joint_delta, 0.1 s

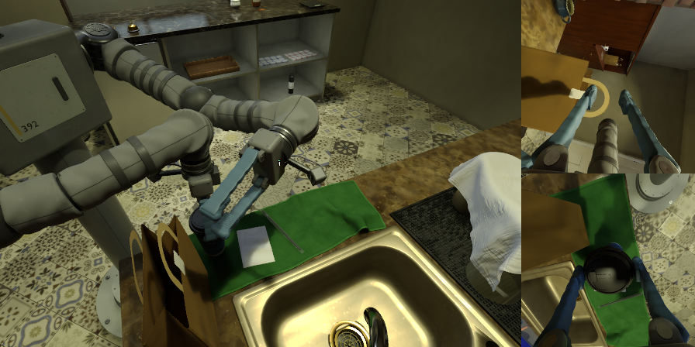R joints 82 5 -83 77 -146 122 160, 552 40 136, 5 -10 -99, -75 65 -10, 92. L joints 70 2 -21 41 -113 102 -12, 698 -60 352, -6 -98 -18, -1 -18 98, 45. Camera 889 -241 684, -38 62 -69, 86 51 -2

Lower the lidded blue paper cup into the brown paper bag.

R526499501505509520494488 L500500500502499500502500
